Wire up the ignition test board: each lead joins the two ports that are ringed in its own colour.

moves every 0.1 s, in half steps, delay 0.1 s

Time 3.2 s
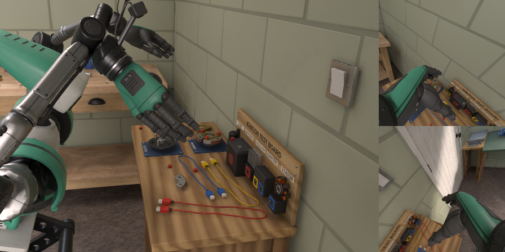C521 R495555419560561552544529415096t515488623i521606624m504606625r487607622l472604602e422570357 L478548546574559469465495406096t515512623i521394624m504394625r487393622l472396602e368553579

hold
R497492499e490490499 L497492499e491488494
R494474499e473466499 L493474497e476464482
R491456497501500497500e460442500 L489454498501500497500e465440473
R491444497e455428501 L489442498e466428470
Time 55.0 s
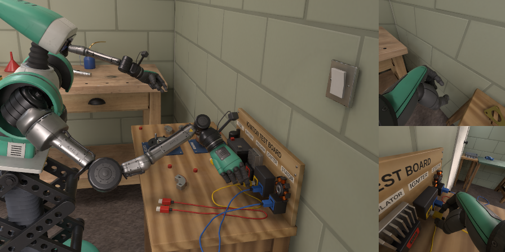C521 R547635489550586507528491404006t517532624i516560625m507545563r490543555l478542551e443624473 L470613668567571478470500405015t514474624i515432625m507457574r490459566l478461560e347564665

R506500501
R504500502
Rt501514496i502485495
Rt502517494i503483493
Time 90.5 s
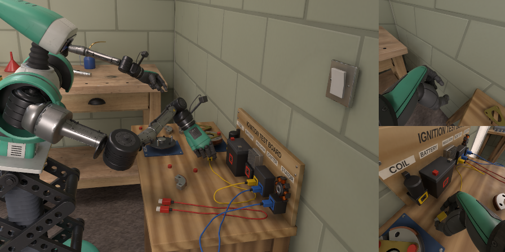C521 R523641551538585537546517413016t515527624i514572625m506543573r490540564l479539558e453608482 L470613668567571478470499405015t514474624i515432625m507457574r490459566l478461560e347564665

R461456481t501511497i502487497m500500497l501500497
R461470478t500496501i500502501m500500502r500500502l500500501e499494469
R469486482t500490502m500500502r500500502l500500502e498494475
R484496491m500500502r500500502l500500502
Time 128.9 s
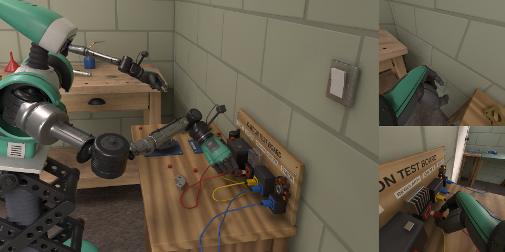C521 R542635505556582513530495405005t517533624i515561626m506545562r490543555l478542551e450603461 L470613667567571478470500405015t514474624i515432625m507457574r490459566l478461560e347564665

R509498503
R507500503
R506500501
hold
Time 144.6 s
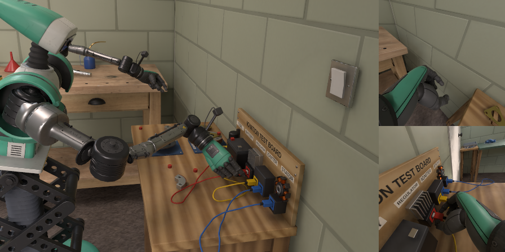C521 R545635505571569515521500402009t515529624i515563626m506544574r490540566l478539560e449605461 L470613668567571478470500405015t514474624i515432625m507457574r490459566l478461560e347564665

Rt500499500i500498499
Rt501510497i502488496m500500499r500500499l501500499
Rt502521493i504478491m500500497r500500497l501500497
Rt503529488i505472486
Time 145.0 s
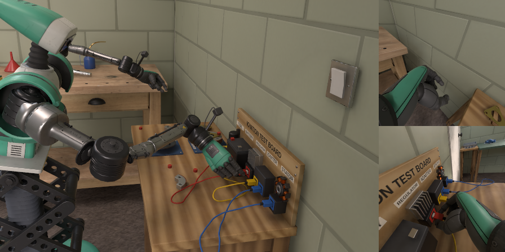C521 R545635505571569515521500402006t515530624i516559625m506544574r490540566l479539559e449605461 L470613668567571478470500405015t514474624i515432625m507457574r490459566l478461560e347564665

Rm500500497r500500497l501500497
Rt503528489i504471486m500500497r500500497l501500497
Rt503527489m500500497
Rm500500497r500500497l500500498
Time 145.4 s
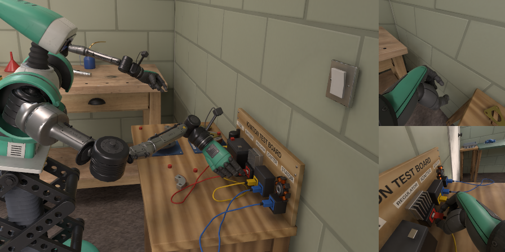C521 R545635505571569515521500402004t515532624i517559625m506544570r490540562l480539556e449605461 L470613667567571478470500405015t514474624i515432625m507457574r490459566l478461560e347564665

Rm500500497r500500497l500500498
R500500500501500497500
R502502503502504492500m500500497r499501498l500501498
R503506505503510486500
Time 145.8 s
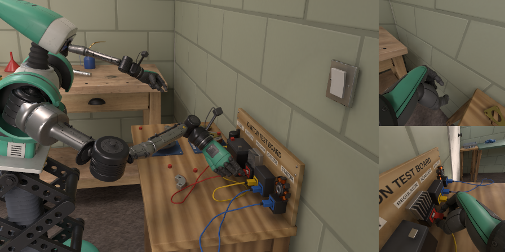C521 R545635505571568515521500402004t515532624i516559626m507544567r491540559l479539553e449605461 L470613668567571478470500405015t514474624i515432625m507457574r490459566l478461560e347564665

R506504506501510494500t504527489m500500497r499501498
R511500505498508508500
R513494506498506518500t505527489m500501498r500501499l500501499
R512494507498504518500
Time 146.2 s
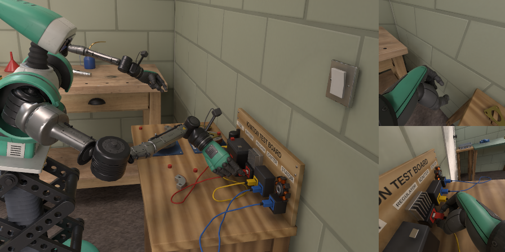C521 R545635506574567510514500401004t513533623i516559626m507544564r490541557l479540552e449606464 L469613667567571478470500405015t514474624i515432625m507457574r490459566l478461560e347564665

R511500505501504504500
R508506504501504487500t508526490r500502499l500501499
R506514506503502472500
R506518506505500468500
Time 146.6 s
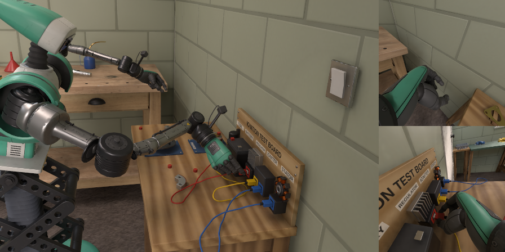C521 R546634506572569507511500401004t512533623i516559626m507545563r490542556l478541551e451606467 L469613667567571478470500405015t514474624i515432625m507457574r490459566l478461560e347564665

R511508505502498492500e500500500
R515496504497498524500e516478521
R521486506494500542500e523468538
R521486506496500541500e523470542
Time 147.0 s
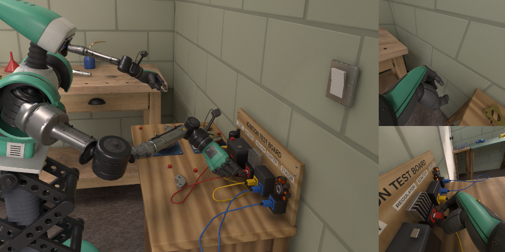C521 R546635506572569507511499401004t513533623i516559626m507545563r490543556l478542550e451604468 L469613667568571478470500405015t514474624i515432625m507457574r490459566l478461560e347564665

R515498504499500510500t505526489
R509510503502500474500
R507516503505498461500
R508518504505498463500
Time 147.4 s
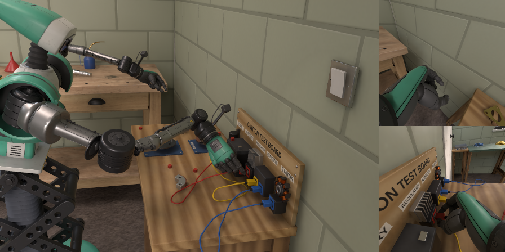C521 R546634506569572506510499400004t512534623i516560626m507545563r490543556l478542550e452604468 L469613668568570478470500405015t514474624i515432625m507457574r490459566l478461560e347564665

R511514505503498476500
R511510505t506526490i506468485
hold
hold
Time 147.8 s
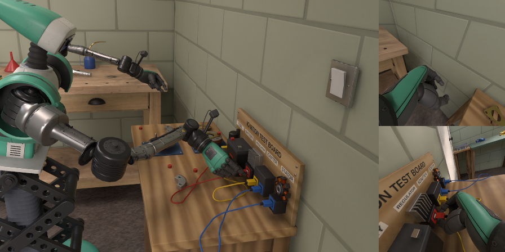C521 R546635506581558508510500401003t512535623i516561626m507545563r490543556l478542550e449608465 L469613667568570478470500405015t514474624i515432625m507457574r490459566l478461560e347564665

R513502506498504516500
R516496506497506531500
R519490507496504541500e524466547
R519486507496502541500
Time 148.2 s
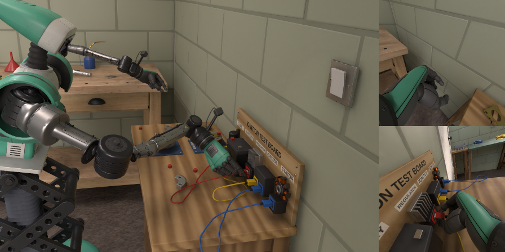C521 R546635506574567506508500400003t511535623i515561626m507545563r490543556l478542550e451606468 L469613667568571478470500405015t514474624i515432625m507457574r490459566l478461560e347564665

R513498506499500510500
R506512506503498472500
R503522505504498452500
R503526505503498455500
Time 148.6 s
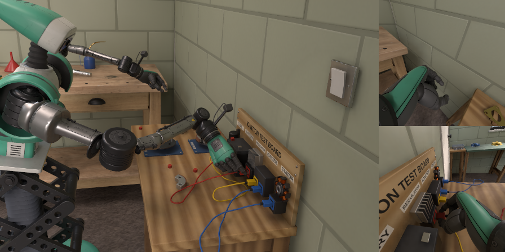C521 R547634506569572504506500400002t509536622i515562627m507545563r490543556l478542550e452604470 L469613668568570478470500405015t514474624i515432625m507457574r490459566l478461560e347564665

R511512505502498489500
R516498506499498527500e516478521
R521488506496500548500
R519488507497498545500
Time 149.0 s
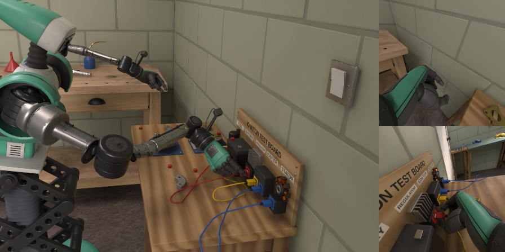C521 R546635506575565505507500400002t510536622i515562627m507545563r490543556l478542550e451606469 L469613667568571478470500405015t514474624i515432625m507457574r490459566l478461560e347564665

R512498507499498510500
R503512505503498472500
R502520503504498452500
R505524504503498455500
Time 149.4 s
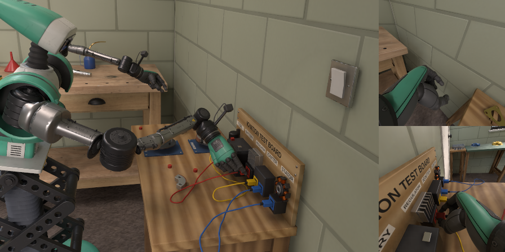C521 R547634506569572504506500400002t510536622i515562627m507545563r490543556l478542550e452604471 L469613667567571478470500405015t514474624i515432625m507457574r490459566l478461560e347564665

R508512504501498490500e499502498
R515498504497500528500e514476522
R521490506496500548500e522466541
R518488505497498545500e520468544
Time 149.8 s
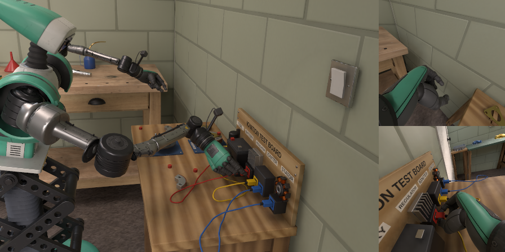C521 R547635506575566505506499400003t511536622i515562627m507545563r490543556l478542550e451605469 L469613667568570478470500405015t514474624i515432625m507457574r490459566l478461560e347564665

R512498504499498510500e506490513
R505510504503498472500
R502516503505498456500
R505518504503498462500
